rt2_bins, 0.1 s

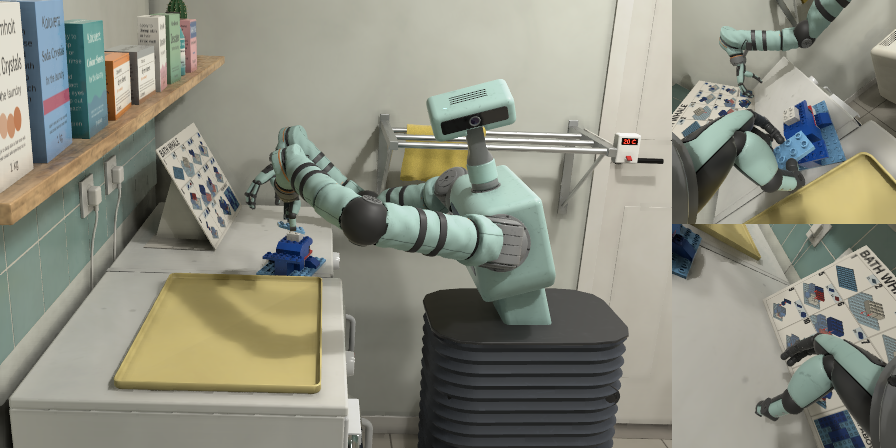R 640 -414 926, -1 0 -100, 86 51 -1, 64, tips 13 1 104, 18 78 105, 3 78 105. L 550 -3 983, -1 1 -100, -13 99 1, 17, tips 15 -19 91, 14 -58 92, 5 -38 53. Base. Camera 497 1695 1527, -3 -95 -30, -100 2 4

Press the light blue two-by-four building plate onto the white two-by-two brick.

0 128 128 128 128 128 128 51 128 128 128 128 128 128 128 128 128 127 107 125 128 128 109 250 128 128 128 128 128 128 128 128 128 128 128 128
